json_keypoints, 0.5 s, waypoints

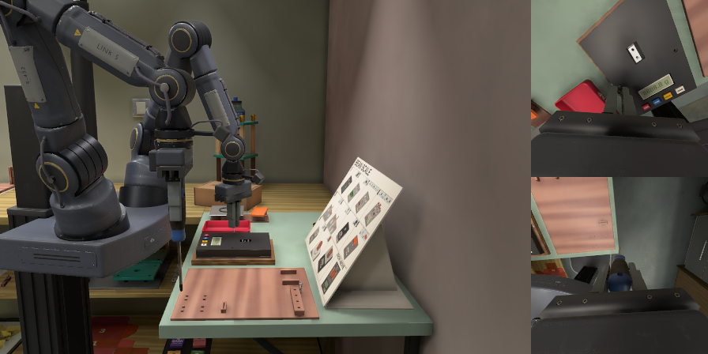R 330 -296 227, 0 0 -100, 20 -98 0, 33. L 326 150 69, -1 1 -100, -48 -88 -1, 8. Base. Camera 616 -1023 443, -16 97 -19, 99 17 1
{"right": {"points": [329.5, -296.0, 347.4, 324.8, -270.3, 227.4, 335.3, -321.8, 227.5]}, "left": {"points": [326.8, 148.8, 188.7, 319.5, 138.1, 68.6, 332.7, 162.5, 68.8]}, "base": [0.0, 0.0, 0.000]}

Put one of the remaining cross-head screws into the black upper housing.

{"right": {"points": [330.7, -296.1, 347.9, 327.9, -286.6, 227.9, 331.9, -306.2, 227.9]}, "left": {"points": [327.1, 147.2, 176.5, 321.2, 140.4, 56.4, 330.9, 158.2, 56.6]}, "base": [0.3, 0.2, 0.000]}
